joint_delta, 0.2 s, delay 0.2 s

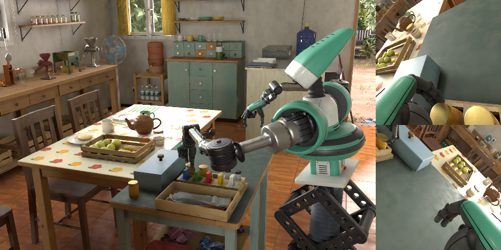R joints 102 90 -88 134 79 -60 25, 422 -253 994, 1 0 -100, 92 38 1, 62, tips 15 9 124, 24 85 126, 6 85 126, -10 40 66, -21 39 60. L joints 77 52 -76 97 78 -54 1, 556 146 891, -3 0 -100, -73 68 2, 34, tips 14 -21 124, 23 -69 125, 6 -71 125, -10 -43 56, -22 -42 51. Torso joints 242. Base. Camera -361 1556 1594, 53 -80 -29, -84 -54 -2

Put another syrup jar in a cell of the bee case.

R500499500499500500500501t500500500i500500500m500500500r500500500l500500500 L496498499498496505500485t501483496i499508498m500509497r500500500l500500500 B500500500
